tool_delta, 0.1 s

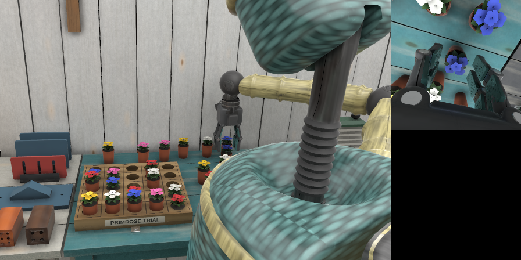R 142 543 1245, 0 100 0, 98 0 19, 56. Base. Camera 1475, 2 37 93, 100 -5 0

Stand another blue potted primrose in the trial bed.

R500500524500500500490 B500500500
